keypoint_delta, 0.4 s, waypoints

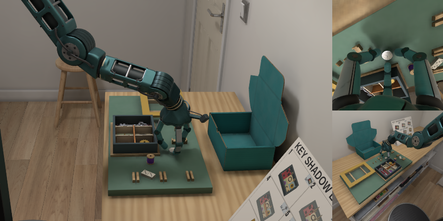R 61 753 1226, 0 100 -1, -73 0 -68, 37, tips 0 -27 152, 24 14 152, -23 13 152. Base. Camera 803, 2 45 89, 100 -5 0

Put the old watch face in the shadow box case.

R500500500493500494506500507t500506500i496498500m504498500 B500500500
